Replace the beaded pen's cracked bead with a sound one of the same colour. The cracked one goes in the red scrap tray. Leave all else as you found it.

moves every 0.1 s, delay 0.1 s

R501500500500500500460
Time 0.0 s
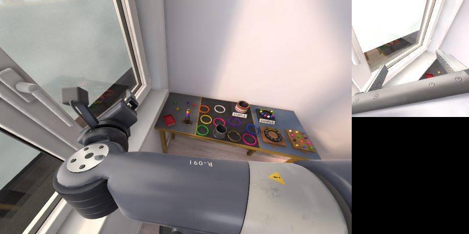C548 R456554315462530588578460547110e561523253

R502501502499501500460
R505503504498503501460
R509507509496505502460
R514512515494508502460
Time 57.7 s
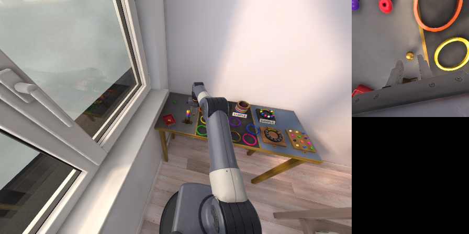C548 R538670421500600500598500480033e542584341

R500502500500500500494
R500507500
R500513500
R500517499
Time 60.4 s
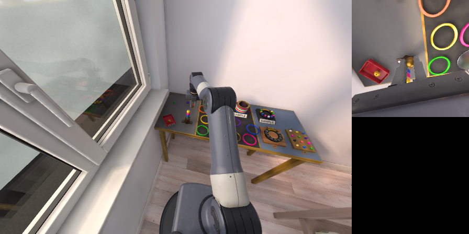C548 R530643411501600501599499489017e539562330

R483475476500496500500
R484489477500497501500
R488498483
R494502490500499500500
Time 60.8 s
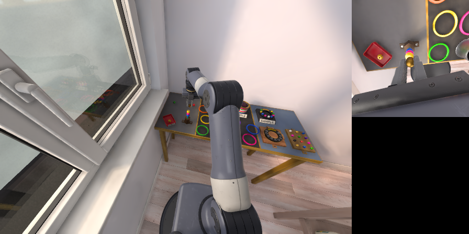C548 R523637402500600500600500493017e536553322

hold
hold
hold
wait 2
R501501499
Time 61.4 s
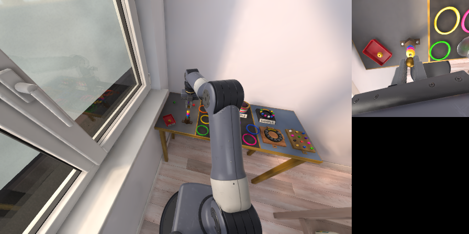C548 R523637401500600500600500494017e536552322

R501502499
R501503499
R501504499
R501505499
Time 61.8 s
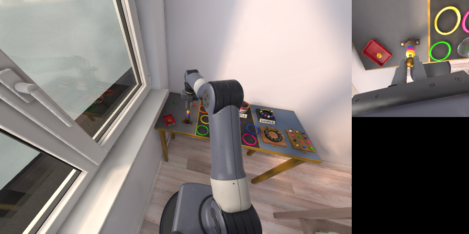C548 R523639401500600500600500494017e536553322

R501504499
R501504499
R501504499
R501504499
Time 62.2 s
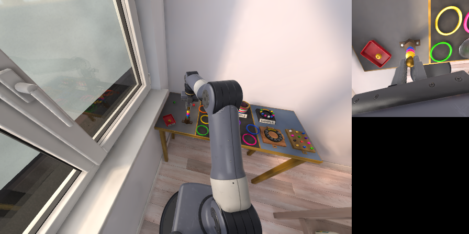C548 R523641401500600500600500493017e536553323

R501504499
R500504499
R500504499
hold
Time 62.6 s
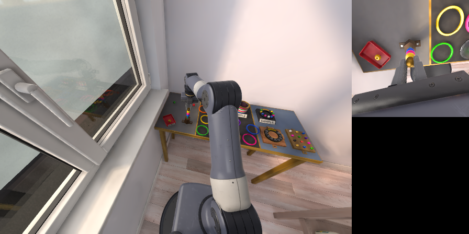C548 R523644401500600500600500493017e536554323

R501501498
R501502498
R501502499
hold
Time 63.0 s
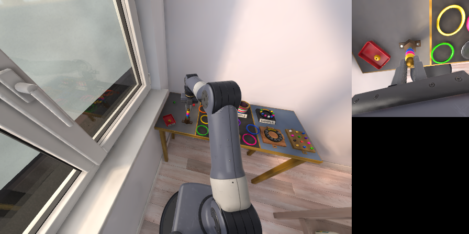C548 R523645401500600500600500493017e536554324

R501499499
hold
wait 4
R501499499500514500500
R501499499500529500500
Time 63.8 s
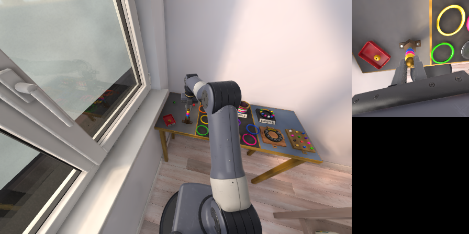C548 R523645401500600500599500485017e536554324

R501499499501541500500
R500499499501550499500
R500499500501553499500
R501499500501554499500
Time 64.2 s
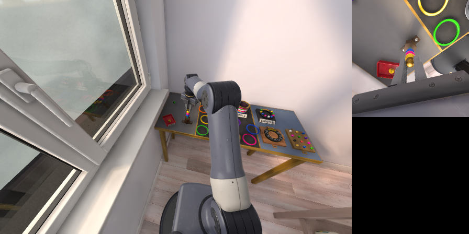C548 R523645401500600500565500424017e536555324

R501499499501554500500
R501499499501552500500
R501499500501538500500
R501499500501525500500
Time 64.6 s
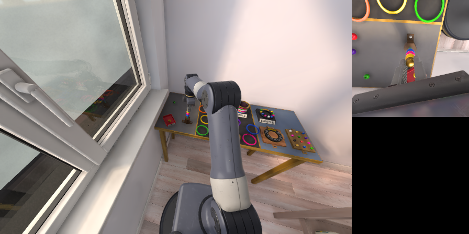C548 R523645401500600500498500400017e536555324

R501499500501519500500
R500499500501518499500
R500499500501517499500
R501499500501518500500
